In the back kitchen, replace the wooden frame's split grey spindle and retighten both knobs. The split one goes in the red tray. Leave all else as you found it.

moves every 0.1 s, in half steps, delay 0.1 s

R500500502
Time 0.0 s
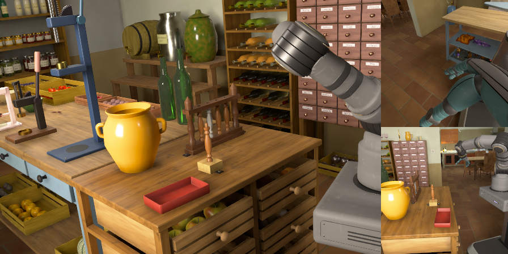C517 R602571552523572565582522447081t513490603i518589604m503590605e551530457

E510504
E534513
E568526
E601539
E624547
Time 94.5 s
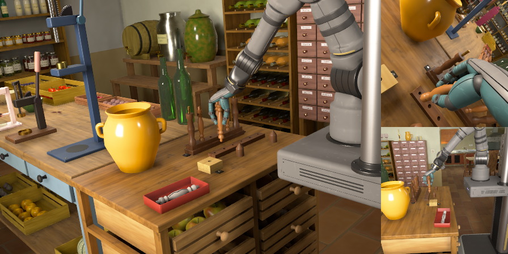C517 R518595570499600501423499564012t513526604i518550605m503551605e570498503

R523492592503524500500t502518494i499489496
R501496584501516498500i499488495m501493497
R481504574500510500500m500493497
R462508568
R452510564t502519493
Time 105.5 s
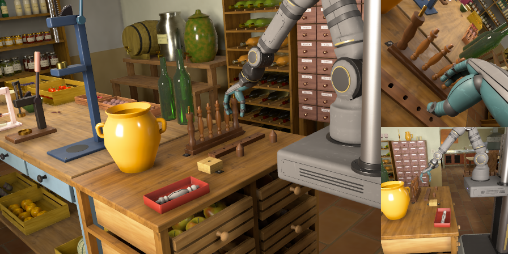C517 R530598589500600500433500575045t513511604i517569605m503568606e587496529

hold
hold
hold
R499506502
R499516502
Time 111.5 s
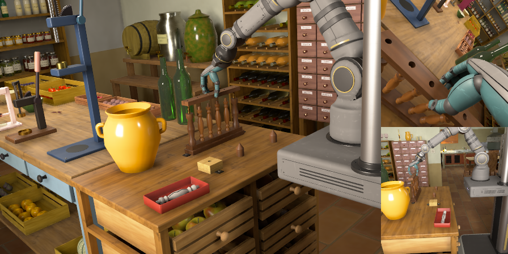C517 R512582604500600501433499574028t513515604i518555605m503556605e580501535

R500516500
R500510500
hold
hold
hold
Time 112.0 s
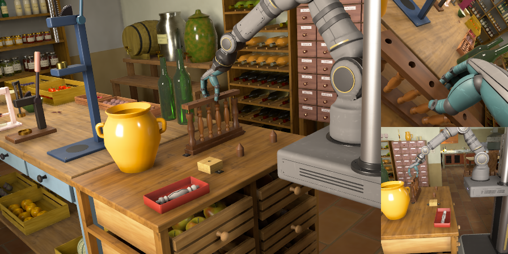C517 R512584604500600501433500574028t513515604i518555605m503556605e580501536

R502502501
R502504501
R502510501503500500500
R500514503
R500518503
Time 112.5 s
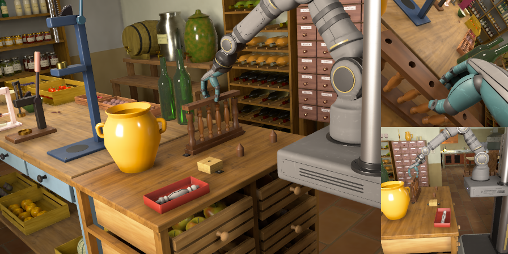C517 R512586604500600502433499574028t513515604i518555605m503556605e579502536

R500518500
R500514500
R500508500
hold
R502502501
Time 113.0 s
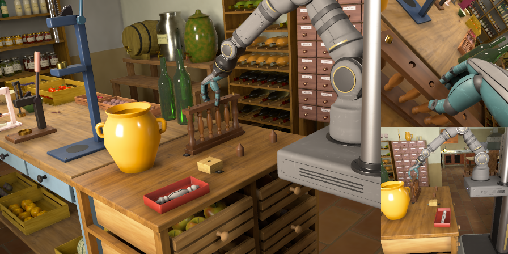C517 R512588604500600502433499574028t513515604i518555605m503556605e578502536

hold
hold
Rt500508499i499495499m500497499
Rt499500500i500499500m500499500
Rt500499500i500501500m500501500
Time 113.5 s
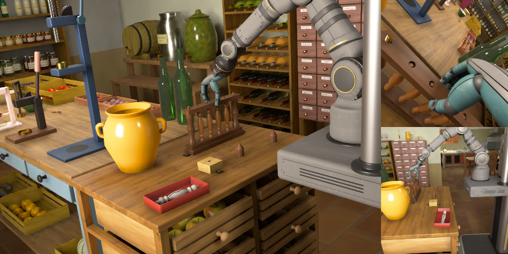C517 R512588604500600502433499574029t513515604i518556605m503556605e578502536

Rt500499500i500502500m500502500
R500494500t500498500i500503500m500503500
R500482500t500498500i500503500m500503500
R501462498t500492500i500511500m500511500
R505446494498498499500t500495500
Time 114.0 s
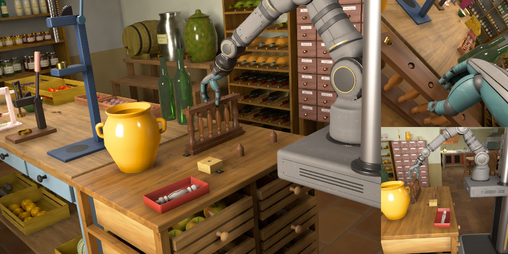C517 R512586604500600502433499574038t513511605i518561606m503561605e579502536

R515436476492488493500t500498500
R528436453486478485500t500502500
R542440431482468479500
R548450415479460476500
R549472413480446477500
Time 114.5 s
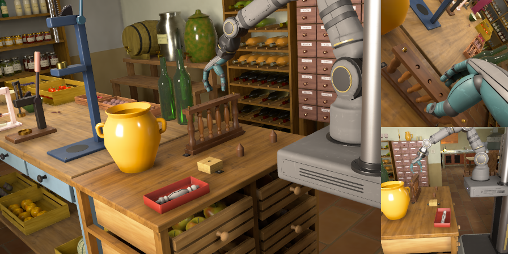C517 R519573593511599494422513561046t513510605i518568605m503568605e587496529

R545502418482434484500
R538542429488416495500
R530576438492402506500
R526602446495390514500
R524614452494386519500
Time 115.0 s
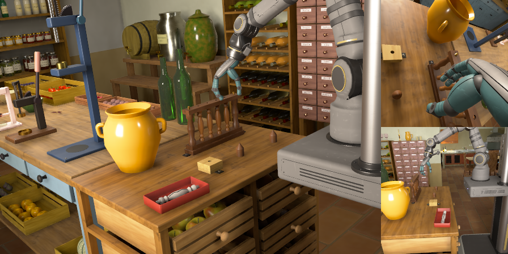C517 R527582577518598497402519502046t513510605i518568605m503568605e591496530

R521612457496388520500e521550601
R517602462499398520500
R514578472498422517500
R509552481499446513500
R505528491500472506500
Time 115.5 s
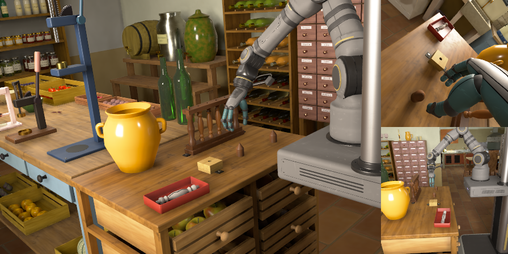C517 R530603569504600503422506438046t513510605i518568605m503568605e595507548

hold
hold
hold
R502506501t500503500i500497500m500497500
R500516500498500499500i500498500m500499500
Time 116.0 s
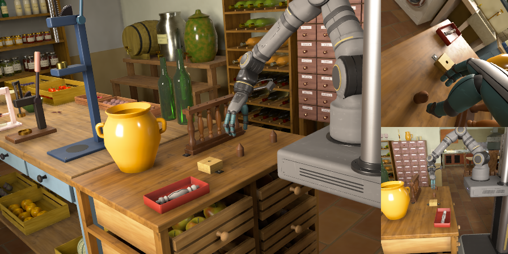C517 R530605569504600504425505434046t513510605i518568606m503568605e595508550

R500532500t500508499i500496499m500498499
R499546502t500501500i500499500m500499500
R499556502t500505500i500496500m500497500
R499556502t499500500i500499500m500498500
R500550500t500504500i500498500m500499500
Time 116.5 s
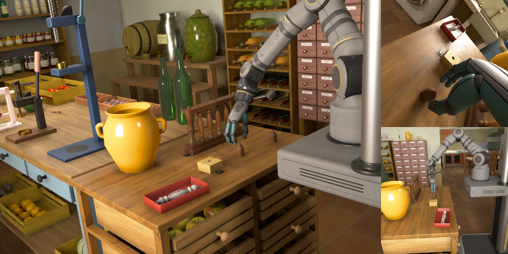C517 R530616569504600503426505433036t513516604i518563605m503565605e593513555

R502544501t500499500i500501500m500499500
R500532500
R500522500
hold
hold
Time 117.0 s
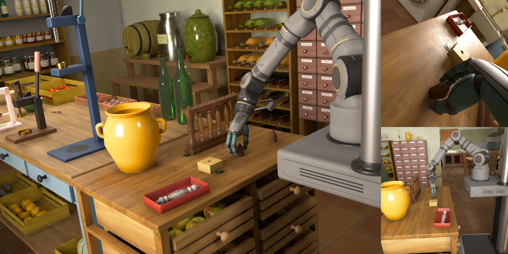C517 R530621569504600503425505434037t513515604i518564605m503564605e592517558

hold
Rt500503500i500497500m500497500
Rt500505500i500495500m500495500
hold
Rt500504500i500495500m500495500
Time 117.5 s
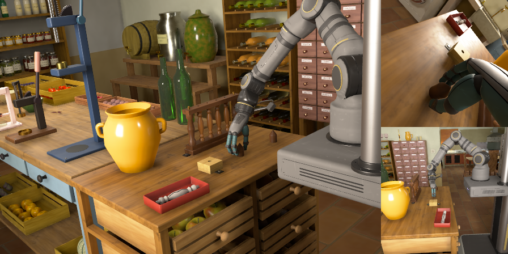C517 R530621569504600503425505434029t513519604i518560605m503560605e592517558

Rt500504500i500495500m500495500
Rt500504500i500495500m500495500
Rt500504500i500495500m500495500
Rt500499500i500500499m500495500
R500496500t500501500i500499500m500499500
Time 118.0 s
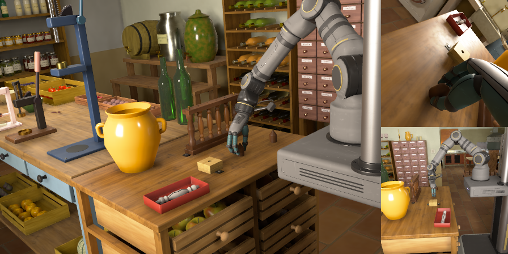C517 R530621569504600503425505434022t513520605i518556605m503553606e592517558

R500488500t500508498i500496499m500499499
R500476500t501514496i500492498m500498498
R497460503t501512497
R488432505500504500500i499492498m500496499
R477406511500508500500
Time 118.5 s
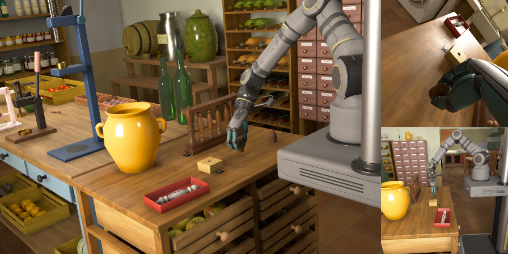C517 R530615569504600503425505434019t513523604i518555605m503554605e593514555

R470388513500510500500t501511497
R466382515500510500500
R464380517500510500500t501513496i500490497m501496498
R461384517t501514496i500489497m501495498
R452398522
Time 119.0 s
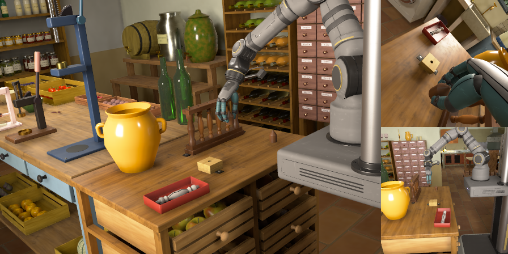C517 R521587573504600504420506440019t513523604i518555605m504554605e592504545

R439418527499498502500
R422444535499490502500
R406466540499482502500
R393484547500476500500
R390494547500474500500
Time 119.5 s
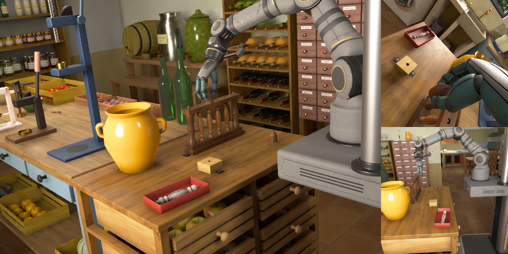C517 R505577580504600503426505433019t513523604i518555605m504554605e581513552

R413508538501480498500
R444516525502486501500
R475516513502494501500
R492512506
hold
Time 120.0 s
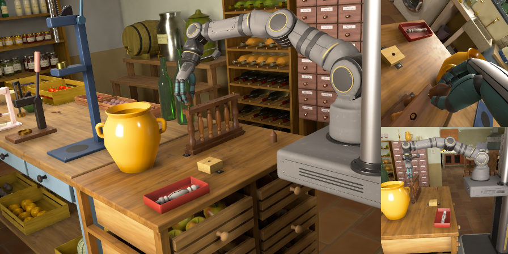C517 R492579585504600503434505425019t513523604i518555605m504554605e566529556

hold
hold
Rt502515496
hold
hold
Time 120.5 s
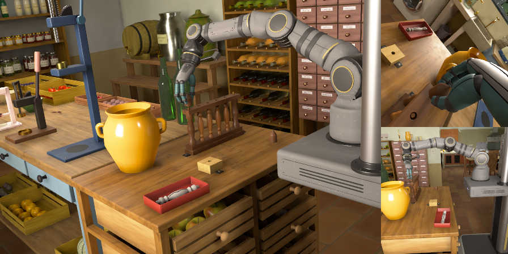C517 R492580585504600504434505425019t513523604i518555605m504554605e566529556

R500500500
R501502498
R501506498
R501510498
R501512498
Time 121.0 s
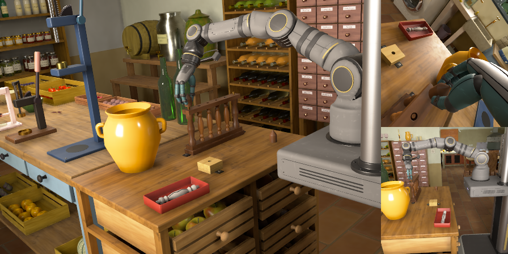C517 R492581585504600504434505425019t513523604i518555605m504554605e566529556

R501514498
R502512501
R502508501
hold
hold
